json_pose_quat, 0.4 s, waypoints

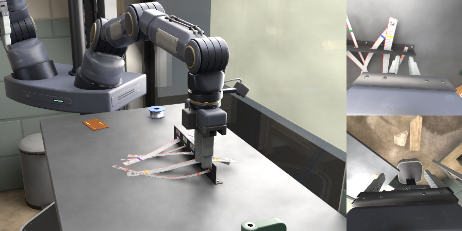R 439 75 1105, 0 0 -100, 0 -100 0, 110. L 474 692 900, 1 0 -100, 71 71 1, 24. Camera 1235 972 1294, -85 -39 -34, -42 91 0
{"right": {"position": [0.439, 0.075, 1.105], "rotation": [0.001, 1.000, 0.000, -0.001], "gripper": 0.110}, "left": {"position": [0.474, 0.692, 0.900], "rotation": [0.004, 0.383, 0.924, 0.003], "gripper": 0.024}}

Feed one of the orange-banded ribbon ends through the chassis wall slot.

{"left": {"position": [0.457, 0.712, 0.914], "rotation": [0.000, 0.383, 0.924, 0.000]}}
